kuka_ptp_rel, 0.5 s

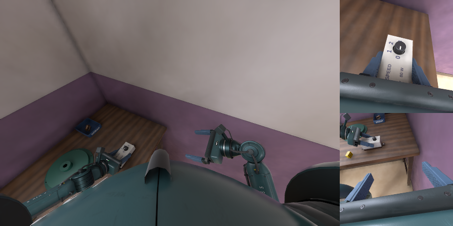R joints -22 7 7 135 -124 79 -57, 326 -125 185, 44 71 -55, 87 -49 7, 110. L joints -10 58 -42 110 -19 -14 -118, 371 224 36, 70 -41 -58, -50 -86 0, 57. Torso joints 494. Base. Camera 107 -6 640, 66 -5 -75, -7 -100 0

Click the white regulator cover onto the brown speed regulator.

R: PTP_REL {A1 0.29, A2 0.00, A3 -0.11, A4 -0.09, A5 -0.15, A6 0.15, A7 0.24}
L: PTP_REL {A1 0.29, A2 -1.36, A3 -0.24, A4 -1.99, A5 -0.63, A6 0.99, A7 -0.13}
L: GRIP(47.5)
